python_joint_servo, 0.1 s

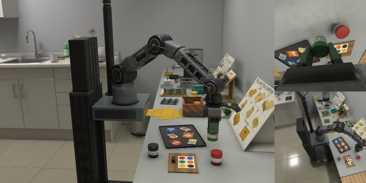R joints 34 51 75 0 53 -35, 525 -311 128, 0 -1 -100, 3 -100 1, 47. Torso joints 502. Base. Camera 405 -1564 616, -17 95 -25, 99 16 -3
arm.servo_j([0.588, 0.886, 1.318, -0.005, 0.933, -0.614])
arm.gripper.move(0.047)
torso.move(0.502)
base.move(0.000, 0.000, 0.000)

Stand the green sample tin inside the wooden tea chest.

arm.servo_j([0.534, 0.757, 1.449, -0.006, 0.934, -0.559])
arm.gripper.move(0.036)
